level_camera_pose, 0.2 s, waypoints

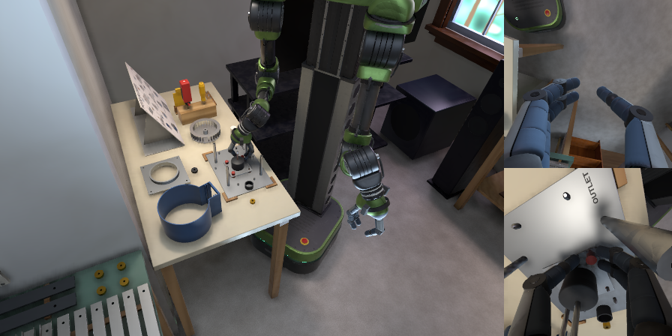R -43 1031 1098, -1 100 0, 100 1 8, 24, tips 0 -21 145, 12 20 146, -12 21 146. L 338 838 577, 0 100 0, 65 0 -76, 25, tips 0 22 146, 12 -20 147, -12 -20 147. Base. Camera 1867, 0 71 70, 100 -1 0
R489758525499600500600501508024t500500500i500500500m500500500 L585709394500600500565500424025t500500500i500500500m500500500 B500500500

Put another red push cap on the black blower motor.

R489757525499600500600501508025i500499500m500501500 Lt500501500m500499500
